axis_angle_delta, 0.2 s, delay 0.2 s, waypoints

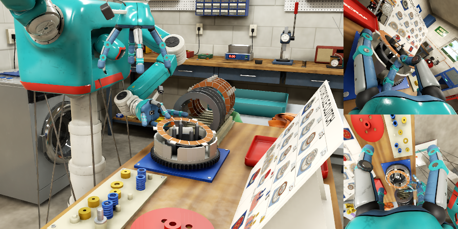R 382 -405 1150, -1 0 -100, -50 87 1, 126, tips 0 -73 123, 72 0 123, 0 72 123, -72 0 123. L 385 -164 954, 85 -52 -4, 3 -2 100, 0, tips 0 6 122, 76 0 122, 0 -4 122, -85 0 118. Base. Camera 658 -1074 1242, -26 92 -28, 96 28 2

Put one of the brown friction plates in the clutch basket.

right position: 0.0 -0.1 0.0
left position: 0.0 0.0 -1.4; rotation: -0.50 -0.78 0.38 0.2; thumb: 0.0 -2.5 -2.1; index: 0.0 0.0 0.0; middle: 0.0 3.4 -3.5; ring: 0.0 0.0 0.0
base: 0.0 0.0 0.0
